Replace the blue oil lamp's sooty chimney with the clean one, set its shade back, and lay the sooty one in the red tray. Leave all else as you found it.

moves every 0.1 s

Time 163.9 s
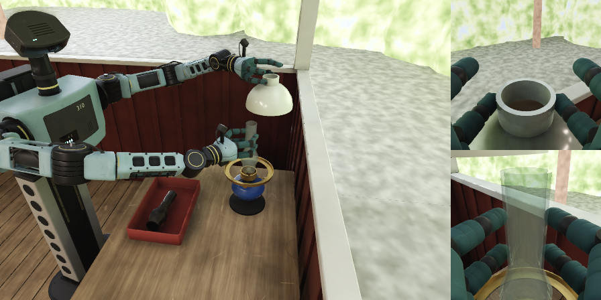C533 R519622457578500563563500422029t519477631i519523631m481523631r481477631e403607402 L536578488574500433433500426078t519547631i519453631m481468632r481532632e439607569

R497506500
R497506500
R497506499
R497505499
R497505500
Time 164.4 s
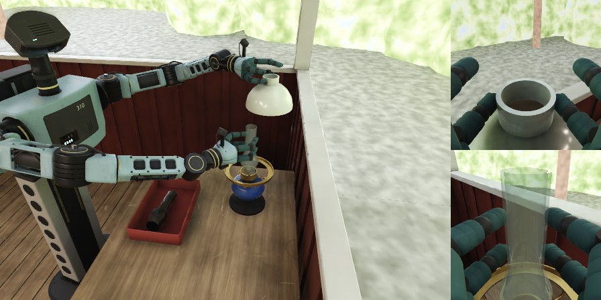C533 R519625457578500563563500422029t519477631i519523631m481523631r481477631e403609402 L536578488574500433433500426078t519547631i519453631m481468632r481532632e439607569

R497505500
R497505500
R497505499
R497505499
R497505499
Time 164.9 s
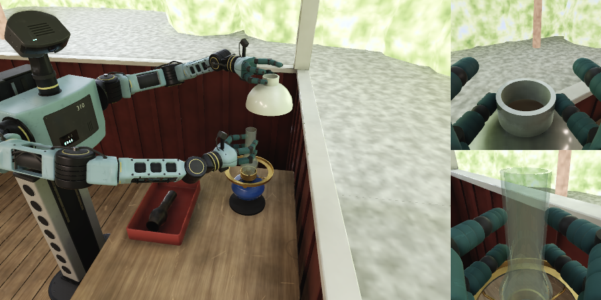C533 R519627457578500563563500422029t519477631i519523631m481523631r481477631e403610403 L536578488574500433433500426078t519547631i519453631m481468632r481532632e439607569

R497498499
R498498499
hold
hold
hold
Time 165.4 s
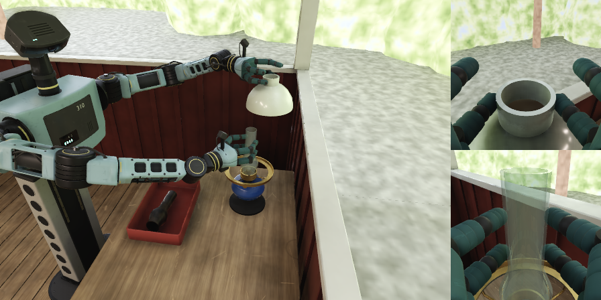C533 R519627457578500563563500422029t519477631i519523631m481523631r481477631e404610403 L536578488574500433433500426078t519547631i519453631m481468632r481532632e439607569

hold
Rt500510497i500484495m500484495r500517495 L495498495500501500500
Rt500504499i500493498m500493498r500507498 L492498490500502500500
Rt500499500i500501500m500501500r500499500 L486498480500505500500
Rt500497500i500503500m500503500r500497500 L480498471500507500500
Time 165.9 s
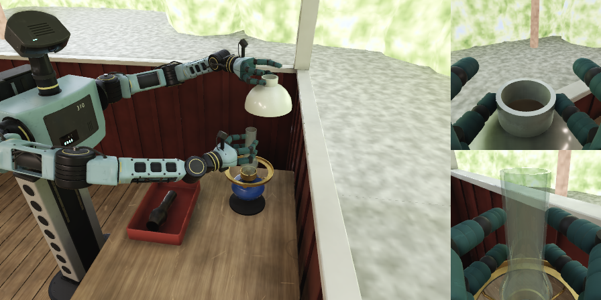C533 R519627457578500563563500422030t519477631i519523631m481523631r481476631e403610403 L535578486573500432432500427078t519547631i519453631m481468632r481532632e440607569

R496499499t500496500i500505500m500505500r500496500 L474498461500510500500
R494499497t500486500i500515500m500515500r500486500 L470498455500512499500
R488499492t500475500i500525500m500525500r500475500 L469501453500512499500
R481500486t500476500i500525500m500525500r500475500 L471505455500512500500
R471500478 L475515463500510500500
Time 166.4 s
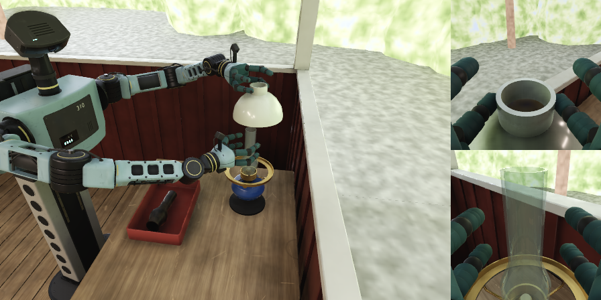C533 R517627456578500563563500422066t519458631i519541632m481540631r481460632e402610398 L524578469562500422422500438078t519547631i519453631m481468632r481532632e442608564

R463499472 L481524472500507500500
R457498468 L487536484500504500500
R455499467t500499500i500501500 L492544492
R456499467 L495547497
R458499469 L497546499
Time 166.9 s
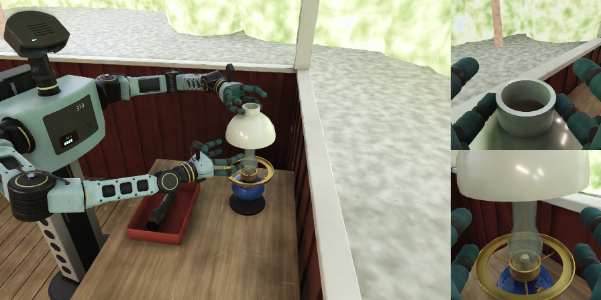C533 R500627442578500562562500422090t519447631i519553631m481553631r481447631e388611377 L519594460556500417417499444078t519547631i519453631m481468632r481532632e442614564

R466500475 L497541499
R474500481 L497537499
R484500489 L498533499
L498531500
L498530500
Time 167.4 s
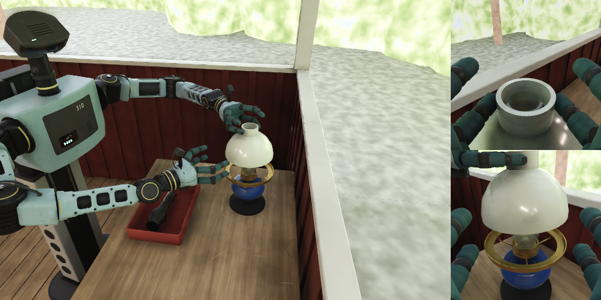C533 R491627434578500563563500422090t519447631i519553631m481553631r481447631e379611368 L519611460555500417417499445078t519547631i519453631m481468632r481532632e441621565

L498528500
L497525500
L497521499
L497515499
L498510499
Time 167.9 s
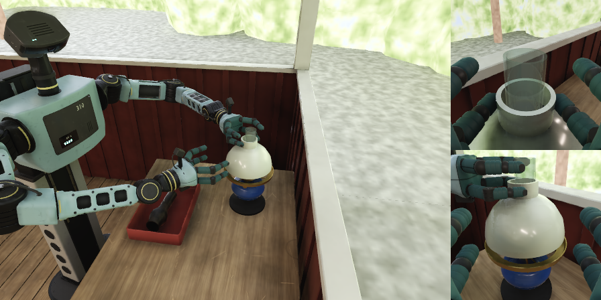C533 R491627434578500563563500422090t519447631i519553631m481553631r481447631e379611368 L519621460555500417417499445078t519547631i519453631m481468632r481532632e440625566

hold
hold
L497499500
hold
hold
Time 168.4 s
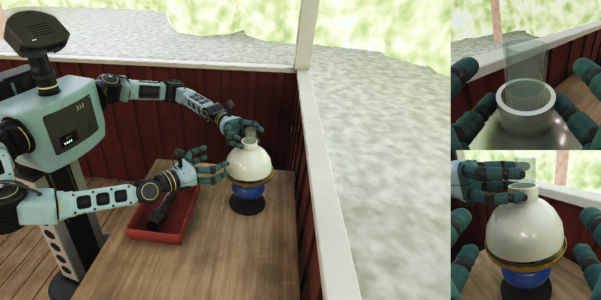C533 R491627434578500563563500422090t519447631i519553631m481553631r481447631e379611368 L519623460555500417417499445078t519547631i519453631m481468632r481532632e440625566

hold
hold
hold
R499500501
hold
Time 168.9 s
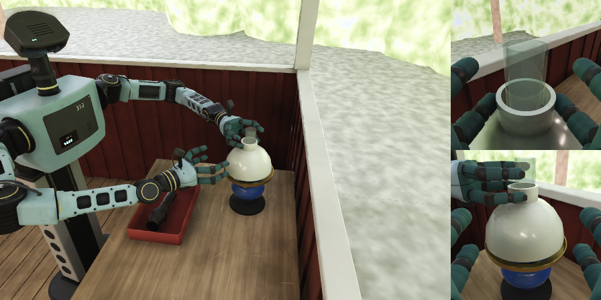C533 R491627434578500563563500422090t519447631i519553631m481553631r481447631e379611368 L519623460555500417417499445078t519547631i519453631m481468632r481532632e439625566

R499499501
hold
hold
L498500499
L498502499
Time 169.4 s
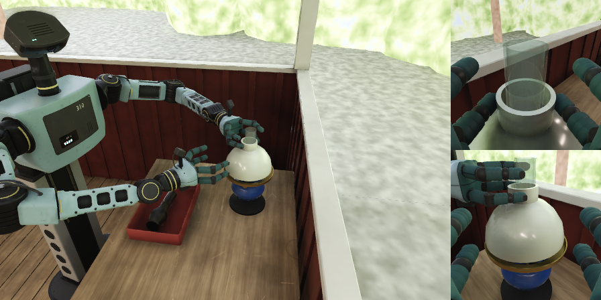C533 R491627434578500563563500422090t519447631i519553631m481553631r481447631e380611368 L519623460555500417417499445078t519547631i519453631m481468632r481532632e440625566

L498503499
L498504499
L498504499
L498505499
L497505499
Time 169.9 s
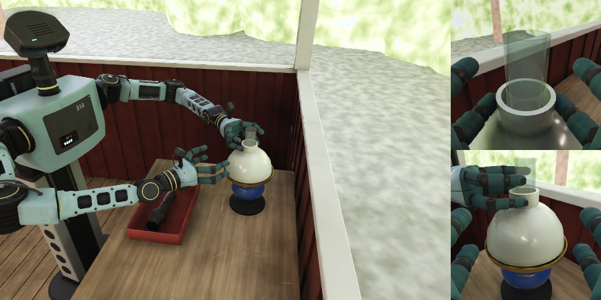C533 R491627434578500563563500422090t519447631i519553631m481553631r481447631e380611368 L519625460555500417417499445078t519547631i519453631m481468632r481532632e440625565

L497505499
L497504500
L497504500
L498504500
L497498500
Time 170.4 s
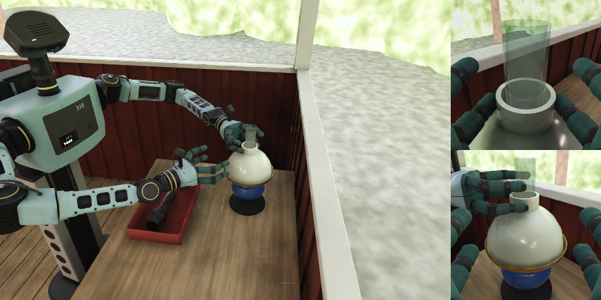C533 R491627434578500563563500422090t519447631i519553631m481553631r481447631e380611368 L519627460555500417417500445078t519547631i519453631m481468632r481532632e440625565

hold
hold
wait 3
Lm500507499r500493499
Lm500501500r500499500
Lt500502500i500498500m500498500r500502500
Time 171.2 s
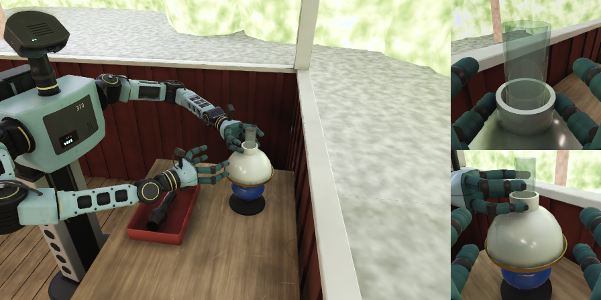C533 R491627434578500563563500422090t519447631i519553631m481553631r481447631e380611368 L519627460555500417417499445078t519547631i519453631m481467632r481533632e440625565

Lt500504500i500496500m500496500r500504500
Lt500508500i500492500m500489499r500512499
Lt500509500i500492500m500477498r500521499
Lt500503500i500497500m500482499r500518499
hold
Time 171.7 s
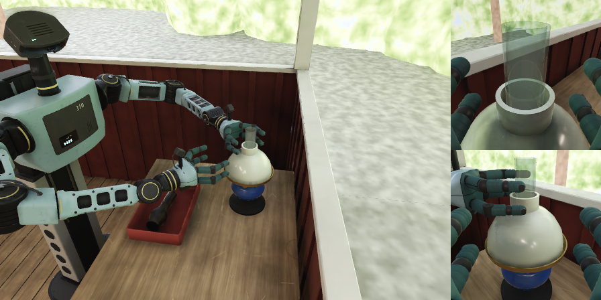C533 R491627434578500563563500422090t519447631i519553631m481553631r481447631e380611368 L519627460555500417417499445093t519555631i519446631m481448631r481551632e439625565

L497500501i500501500m500497499
L494499505m500499500r500501500
L489499513
L482499523
L476499533
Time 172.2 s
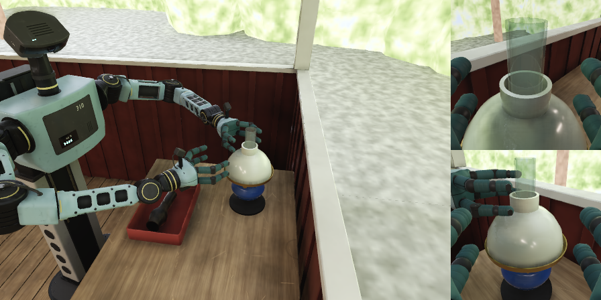C533 R491627434578500563563500422090t519447631i519553631m481553631r481447631e380611368 L515627465556500417417499444091t519554631i519446631m481446631r481553631e437626569

L472499539
L469499542e474474539
L468499542
L468499542
L469500540500501500500
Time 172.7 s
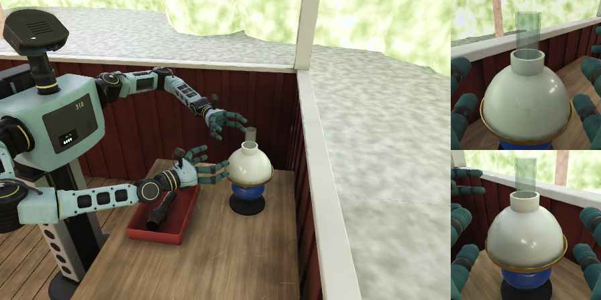C533 R491627435578500563563500422090t519447631i519553631m481553631r481447631e380610369 L504627484556500417417500444091t519554631i519446631m481446631r481553631e424617585

L472500535
L478500526
L485500517
L491500508
hold
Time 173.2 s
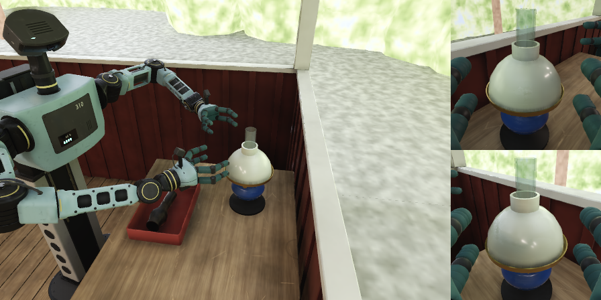C533 R491627435578500563563500422090t519447631i519553631m481553631r481447631e380610369 L497627493555500417417500445091t519554631i519446631m481446631r481553631e414610593

hold
hold
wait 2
L499499500
L500499501
hold
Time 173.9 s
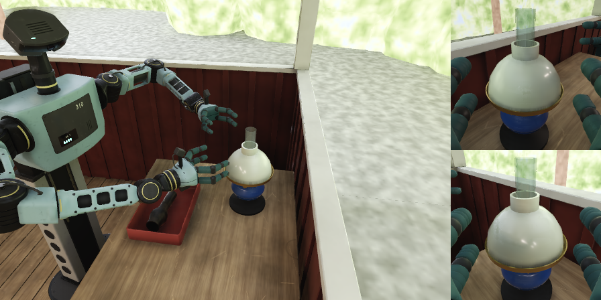C533 R491627435578500563563500422090t519447631i519553631m481553631r481447631e380610369 L497627493555500417417499445091t519554631i519446631m481446631r481553631e414610593

hold
hold
hold
hold
hold
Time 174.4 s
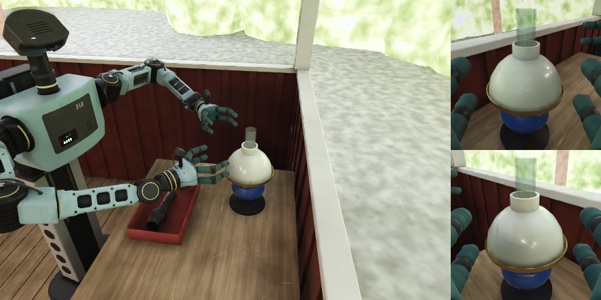C533 R491627435578500563563500422090t519447631i519553631m481553631r481447631e380610369 L497627493555500417417500445091t519554631i519446631m481446631r481553631e414610593

hold
hold
hold
hold
hold
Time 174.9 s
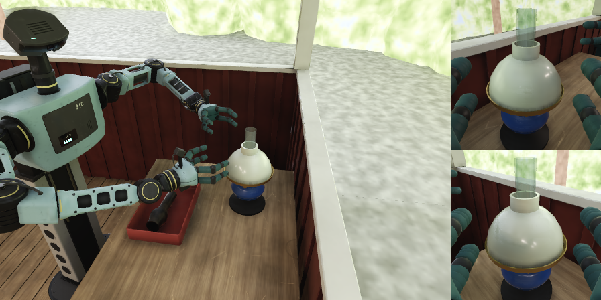C533 R491627435578500563563500422090t519447631i519553631m481553631r481447631e380610369 L497627493555500417417500445091t519554631i519446631m481446631r481553631e414610593

done
